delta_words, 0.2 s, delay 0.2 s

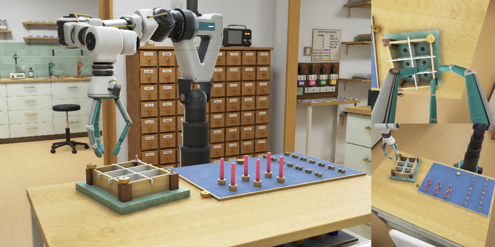R -216 251 1101, -1 100 -1, -100 -1 -7, 37, tips 0 -25 200, 22 12 199, -22 13 200. Base. Camera 1145, 0 16 99, 100 0 0

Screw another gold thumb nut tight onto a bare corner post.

R left 44 down 3 away 55 ccw 34 close 1t500500499i500499500m501500500 B500500500
